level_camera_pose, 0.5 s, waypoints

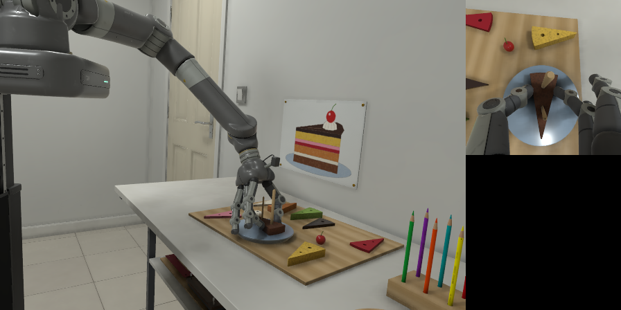R 115 311 909, 30 84 -45, -81 -3 -59, 37, tips 0 -31 176, 30 95 177, 0 29 178, -30 95 177. Base. Camera 365, 1 15 99, 100 -6 0
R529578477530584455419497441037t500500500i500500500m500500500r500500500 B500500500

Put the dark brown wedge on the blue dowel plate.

R529579477530584455420497441022t500503501i500506497m500492499r500505497
